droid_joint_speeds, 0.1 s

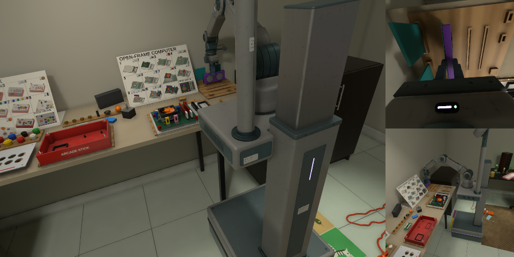R joints 11 58 4 69 -3 53 -95, 696 -74 77, 0 0 -100, -100 3 0, 16. Torso joints 538. Base. Camera -582 492 544, 81 -25 -52, -35 -93 -11

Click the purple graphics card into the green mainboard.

[0.02, -0.16, 0.01, -0.04, 0.00, 0.20, -0.01, 1.00, 0.000, 0.000, 0.000, 0.00]
